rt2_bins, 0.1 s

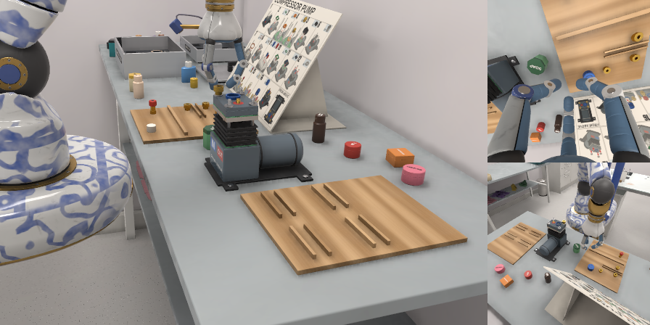R 442 223 122, 0 -1 -100, 68 73 -1, 28, tips 0 -22 147, 19 11 147, -19 11 147. Base. Camera 167 -825 406, 28 87 -40, 96 -29 3

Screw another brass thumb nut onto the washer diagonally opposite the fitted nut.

0 130 136 123 129 129 167 205 128 128 128 128 128 128 128 128 128 128 128 128
